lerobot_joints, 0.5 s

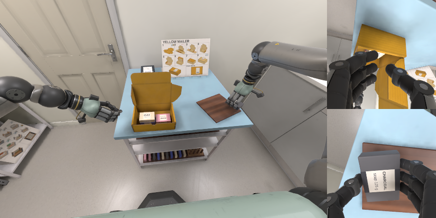R joints 115 48 -133 64 -75 25 -17, 594 -509 65, 0 0 -100, -50 86 0, 54, tips 0 -37 145, 23 35 147, 0 35 147, -23 35 147. L joints 71 71 -63 118 -58 17 -20, 519 189 136, 24 -68 -70, 94 33 0, 13, tips 0 16 145, 23 -15 147, 0 -14 147, -23 -15 147. Torso joints 683. Base. Head -6 47. Camera 135 -9 549, 68 -7 -73, -10 -99 0
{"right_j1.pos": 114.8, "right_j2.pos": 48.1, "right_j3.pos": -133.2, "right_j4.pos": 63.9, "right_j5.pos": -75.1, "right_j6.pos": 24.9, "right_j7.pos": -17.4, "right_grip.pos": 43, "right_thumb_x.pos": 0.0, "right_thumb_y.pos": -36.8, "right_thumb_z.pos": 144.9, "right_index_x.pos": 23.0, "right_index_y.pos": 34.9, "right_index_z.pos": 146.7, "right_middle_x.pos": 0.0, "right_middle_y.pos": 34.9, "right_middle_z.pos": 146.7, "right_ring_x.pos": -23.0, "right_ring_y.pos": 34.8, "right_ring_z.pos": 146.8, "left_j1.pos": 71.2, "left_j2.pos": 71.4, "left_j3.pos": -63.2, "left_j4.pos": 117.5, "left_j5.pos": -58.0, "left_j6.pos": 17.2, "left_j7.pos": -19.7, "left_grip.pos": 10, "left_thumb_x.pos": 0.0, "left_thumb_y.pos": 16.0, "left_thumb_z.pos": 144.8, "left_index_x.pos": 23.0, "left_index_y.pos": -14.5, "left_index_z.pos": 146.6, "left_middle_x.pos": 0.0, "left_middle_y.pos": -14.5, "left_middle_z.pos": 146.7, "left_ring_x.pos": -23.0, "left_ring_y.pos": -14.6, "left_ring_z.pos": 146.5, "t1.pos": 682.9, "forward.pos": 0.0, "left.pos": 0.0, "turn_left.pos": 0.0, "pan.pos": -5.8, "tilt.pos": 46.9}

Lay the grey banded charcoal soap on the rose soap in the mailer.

{"right_j1.pos": 121.0, "right_j2.pos": 48.4, "right_j3.pos": -129.6, "right_j4.pos": 83.7, "right_j5.pos": -77.0, "right_j6.pos": 21.3, "right_j7.pos": -12.3, "right_grip.pos": 31, "right_thumb_x.pos": 0.0, "right_thumb_y.pos": -21.2, "right_thumb_z.pos": 141.9, "right_index_x.pos": 23.0, "right_index_y.pos": 26.2, "right_index_z.pos": 145.6, "right_middle_x.pos": 0.0, "right_middle_y.pos": 26.2, "right_middle_z.pos": 145.6, "right_ring_x.pos": -23.0, "right_ring_y.pos": 25.1, "right_ring_z.pos": 145.5, "left_j1.pos": 71.2, "left_j2.pos": 71.4, "left_j3.pos": -63.1, "left_j4.pos": 117.5, "left_j5.pos": -58.1, "left_j6.pos": 17.3, "left_j7.pos": -19.6, "left_grip.pos": 10, "left_thumb_x.pos": 0.0, "left_thumb_y.pos": 15.8, "left_thumb_z.pos": 145.0, "left_index_x.pos": 23.0, "left_index_y.pos": -14.4, "left_index_z.pos": 146.6, "left_middle_x.pos": 0.0, "left_middle_y.pos": -14.3, "left_middle_z.pos": 146.8, "left_ring_x.pos": -23.0, "left_ring_y.pos": -14.9, "left_ring_z.pos": 146.7, "t1.pos": 682.1, "forward.pos": -0.1, "left.pos": 0.1, "turn_left.pos": 0.0, "pan.pos": -5.8, "tilt.pos": 46.9}
